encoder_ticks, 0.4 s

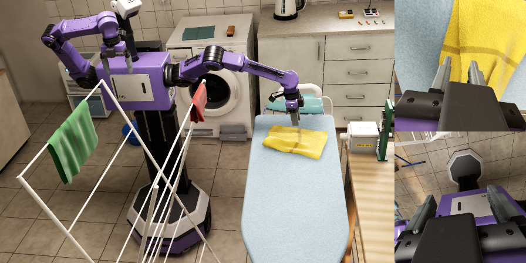R joints 157 13 81 88 18 -124 119, 283 30 1279, 0 0 -100, 0 -100 0, 94. L joints 136 35 -80 84 65 -64 -6, 180 771 955, 2 15 -99, 99 -14 0, 33. Torso joints 725. Camera 1804 747 2028, -80 -22 -56, -18 98 -12
3831,2192,2967,3046,2251,636,3400,94,3597,2446,1137,3001,2784,1320,1980,33,725

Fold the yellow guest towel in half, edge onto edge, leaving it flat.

3829,2194,2968,3049,2247,639,3398,94,3565,2328,1157,3186,2838,1302,2335,33,726
